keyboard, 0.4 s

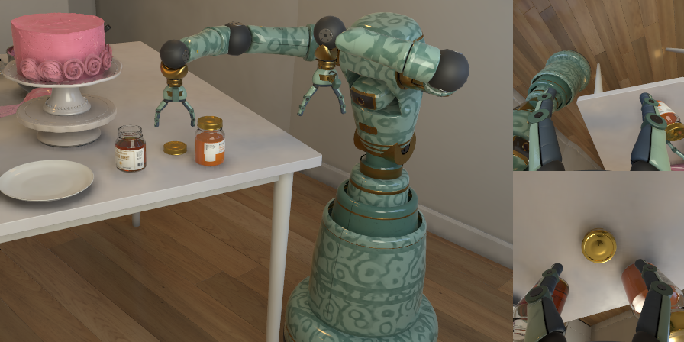R -171 606 1549, 0 100 0, 99 0 16, 76, tips 0 -44 97, 0 43 97. L 166 502 1395, 0 100 0, -97 0 -25, 83, tips 0 50 96, 0 -49 97. Camera 1438, 2 42 91, 100 -5 0

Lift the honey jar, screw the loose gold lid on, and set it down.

R> f5 s1 L> r1
